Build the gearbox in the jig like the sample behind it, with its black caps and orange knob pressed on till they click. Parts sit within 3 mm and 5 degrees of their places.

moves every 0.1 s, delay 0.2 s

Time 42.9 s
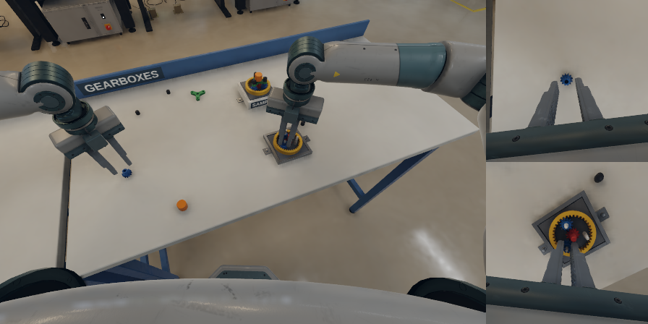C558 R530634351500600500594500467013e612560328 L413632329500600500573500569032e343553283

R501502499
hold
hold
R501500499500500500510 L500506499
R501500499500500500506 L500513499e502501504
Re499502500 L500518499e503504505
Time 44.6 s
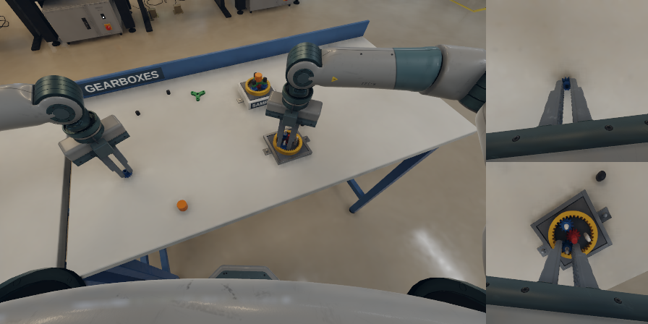C558 R530636351501600500594500467019e611560328 L413639329500600500573500569013e343555284

R501486499 L501476500
R501477499 L506460501500498500500
R501471498 L513451502500497501500
R501464498 L530453504500496501500
R502457499 L547463508500496501500e527484547
R507448502e501483499 L561477511499496500500e538487560
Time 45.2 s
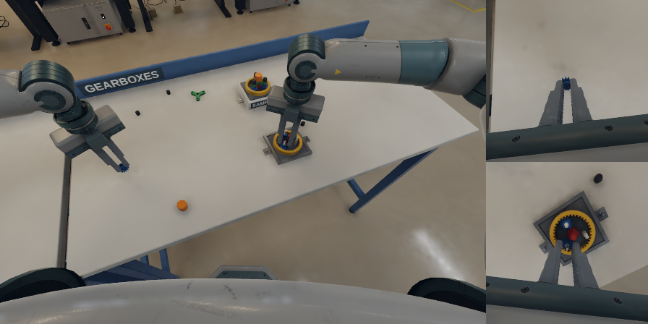C558 R530630351501600500594500467019e612556328 L415628329500600500571499570013e344550286

R514443505499500501513e510467494 L569488513500496500500e546490566
R530450511 L572495513500495500500
R546462516 L574497513500495500500
R559477520500500500500 L574498513500495499500
R566489523 L575499513500495499500
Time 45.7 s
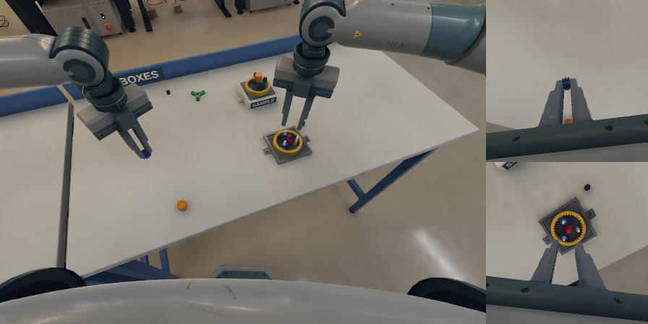C558 R535610354500600500595500467032e617545325 L439620334499600500567501574013e361546310

R569495525 L574499513501496499500e565500550
R569498525 L573499513501496499500e566498545
R569499525 L573499513501496499500
R568501525 L573499513500495499500
R564504523e521502479 L573499513500495500500
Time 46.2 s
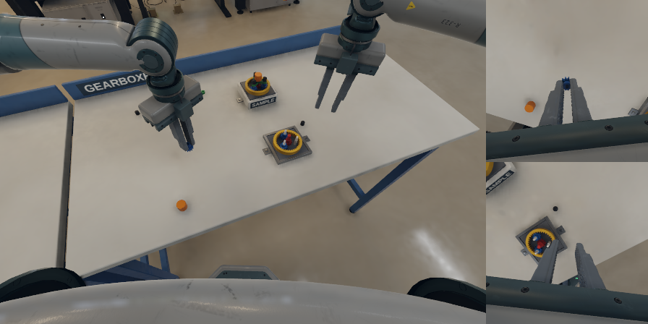C558 R560606363500600500595500467032e631545314 L467620340500600500562500578013e386546330

R558508521 L572499513500495500500
R546510517 L572499513501495500500e572501524
R535511512e507506493 L572498514501495499500e572501519
R520508507 L572499514501495499500e572501515
L572501513501496499500e572503511
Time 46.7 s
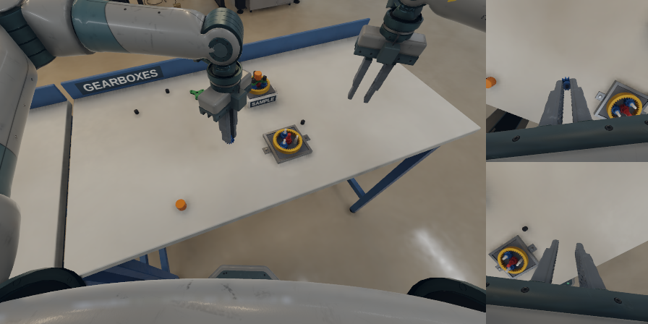C558 R583609372499600499594500467032e638545306 L495620345499600499557501582013e414545341

L572500513501496499500e572504507
R500499499 L570501513501496499500e570503503
L566504512501496499500
L559508511501496499500
L548510509501497499500
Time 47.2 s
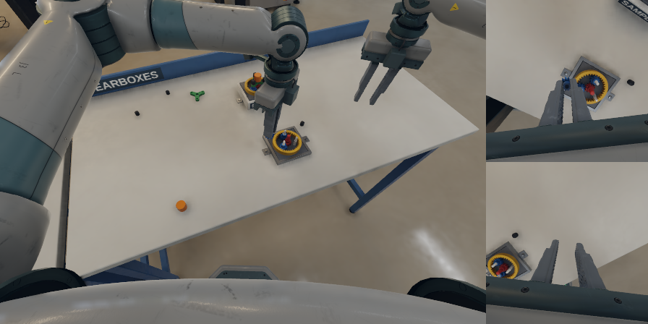C558 R587611373500600500594500467032e639547306 L523620351499600499552501585013e441546344

L535512507
L521508504501499499500
hold
hold
L500500499
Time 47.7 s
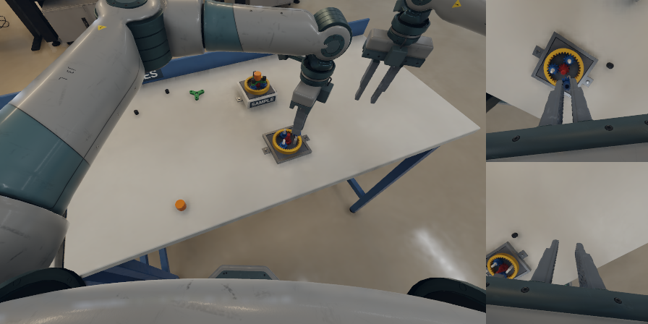C558 R586610373500600500594500467032e638546306 L539623354500600500549501587013e455549343

hold
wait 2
L498499499
R497498499 L497499499
hold
L497499499
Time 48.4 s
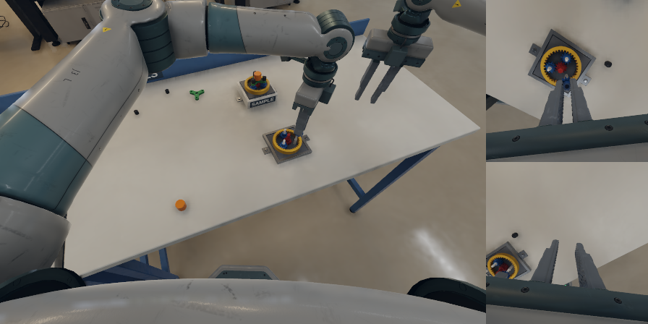C558 R586610373500600500594500467032e638546306 L540624355500600500549500587013e455549343

hold
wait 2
L499501498
L499503498
L499508498
L499512499
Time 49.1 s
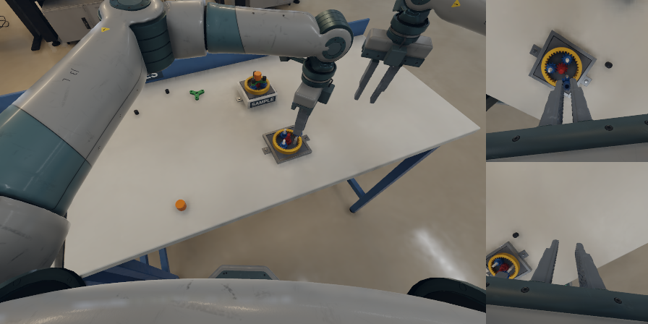C558 R586610373500600500594500467032e638546306 L539624355500600500549500587013e455549343

L499515499
L499516499
L499515499
L499514499
L499513499
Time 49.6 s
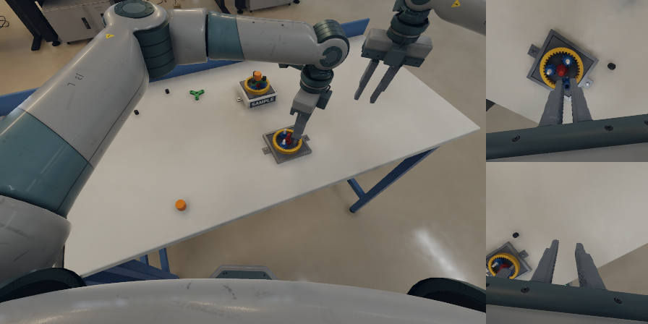C558 R586610373500600500594500467032e638546306 L539629355500600500549500587013e455553343

L499512499
L499509499
L499507499
hold
hold
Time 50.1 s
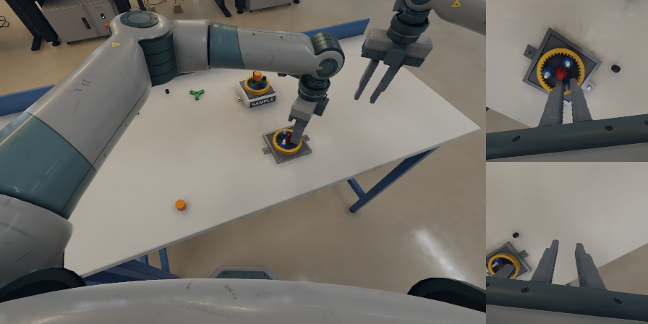C558 R586610373500600500594500467032e638546306 L539634355500600500549500587013e455556343

hold
hold
L499500499500500500510
L499500499500500500506
hold
hold
